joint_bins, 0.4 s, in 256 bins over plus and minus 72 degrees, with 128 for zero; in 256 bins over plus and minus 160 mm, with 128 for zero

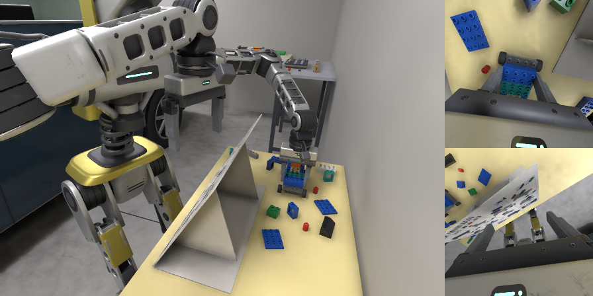R joints 100 22 -75 110 -74 104 -88, 340 -36 321, 0 0 -100, 0 -100 0, 110. L joints 86 66 -112 101 83 -65 -33, 409 350 51, 1 0 -100, -94 -35 -1, 62. Torso joints 407. Base. Camera 670 -374 532, -55 70 -45, 78 63 3

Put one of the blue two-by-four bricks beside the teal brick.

128 128 128 128 128 128 128 255 128 128 128 128 128 128 128 170 128 128 128 128
